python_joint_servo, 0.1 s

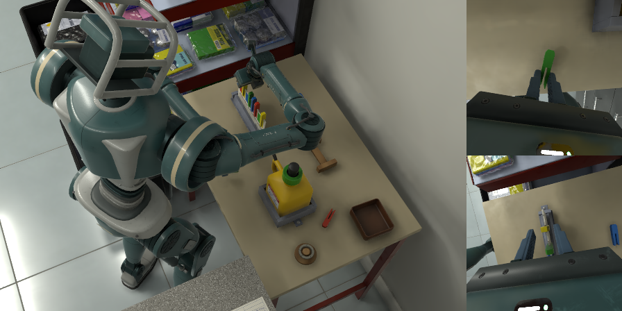R joints 73 32 -90 89 -102 56 -2, 522 -53 153, 19 38 -91, 87 -49 -2, 36. L joints 52 -7 -103 93 -139 79 61, 254 -150 44, 15 -16 -98, -73 -69 0, 15. Torso joints 458. Base. Camera -467 -661 1596, 43 29 -86, 57 -82 1
right.servo_j([1.282, 0.553, -1.579, 1.559, -1.778, 0.974, -0.038])
right.gripper.move(0.036)
left.servo_j([0.915, -0.114, -1.802, 1.630, -2.424, 1.381, 1.064])
left.gripper.move(0.015)
torso.move(0.458)
base.move(0.000, 0.000, 0.000)

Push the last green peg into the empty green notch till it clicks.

right.servo_j([1.275, 0.686, -1.522, 1.665, -1.666, 0.948, -0.201])
left.servo_j([0.971, -0.063, -1.763, 1.737, -2.428, 1.370, 1.043])
left.gripper.move(0.000)
